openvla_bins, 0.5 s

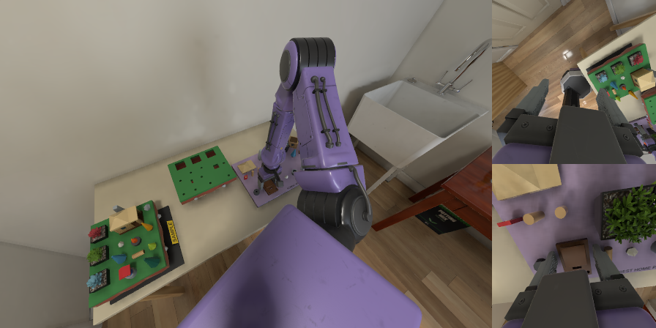R 104 92 794, 0 61 79, 87 -38 30, 70. L -523 311 237, 0 60 80, 26 -77 58, 94. Base. Head -45 53. Camera 718, 0 -60 -80

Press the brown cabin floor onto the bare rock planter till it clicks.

128 127 127 128 128 128 121 128 128 128 128 128 128 255 128 128 128 128 128
